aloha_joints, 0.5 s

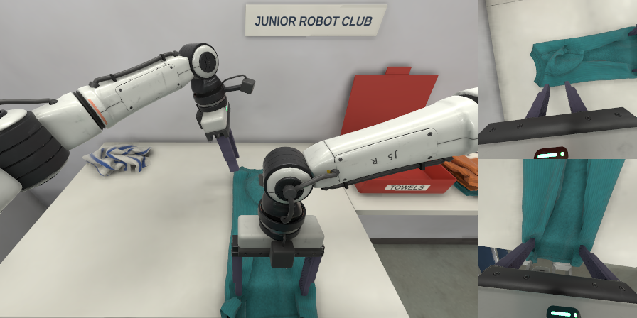R joints 106 22 -115 116 -72 67 -95, 303 -63 799, -20 0 -98, 0 -100 0, 115. L joints 89 11 -78 58 92 -89 -43, 578 13 886, 0 -25 -97, -100 0 0, 40. Torso joints 270. Base. Head 0 40. Camera 155 0 1249, 76 0 -64, 0 -100 0
[1.545, 0.184, -1.359, 1.008, 1.607, -1.545, -0.746, 0.31, 1.853, 0.385, -2.006, 2.033, -1.249, 1.174, -1.661, 0.90, 0.270, 0.000, 0.000, 0.000, -0.001, 0.701]

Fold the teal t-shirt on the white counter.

[1.546, 0.182, -1.360, 1.005, 1.607, -1.545, -0.747, 0.31, 1.865, 0.384, -2.021, 2.143, -1.278, 1.119, -1.559, 0.90, 0.270, 0.000, 0.000, 0.000, -0.002, 0.701]
